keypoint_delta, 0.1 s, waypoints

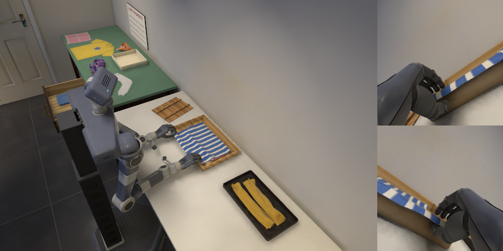R 56 1306 1147, 68 62 39, 54 -78 31, 20, tips 15 29 124, 21 64 126, 4 64 125, -13 65 121, -27 67 109. L -103 1311 1401, 70 59 41, -51 81 -30, 26, tips 14 -26 124, 21 -67 125, 4 -67 125, -13 -68 122, -28 -70 110. Base. Camera 2159, 0 66 75, 100 0 0

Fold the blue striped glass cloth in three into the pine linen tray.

R500501500496504498502498501t500500500i500499500m500500499r500500500l500500500 L504500501501496502497503499t500500500i500500500m500500500r500500500l500500500 B500500500
